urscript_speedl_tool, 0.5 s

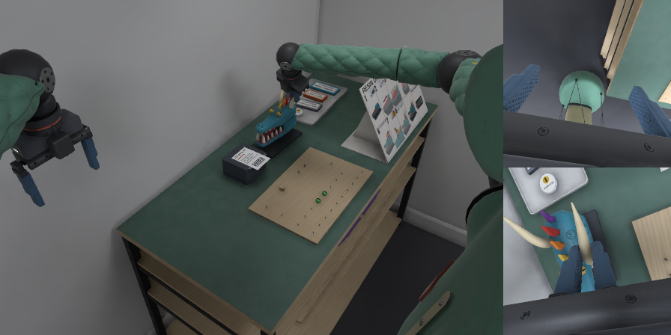R 126 793 1321, 12 93 36, 69 18 -71, 14. L -360 509 578, 0 100 0, 58 0 81, 110. Base. Camera 1007, -2 65 76, 100 4 0

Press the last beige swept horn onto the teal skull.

speedl(in_tool([0.046, -0.071, 0.051, -0.06, 0.20, 0.09]), a=5) # right
rq_move(255) # right
speedl(in_tool([0.001, 0.000, 0.001, 0.00, 0.00, 0.00]), a=5) # left
rq_move(0) # left
set_base([0.000, 0.000, 0.000])
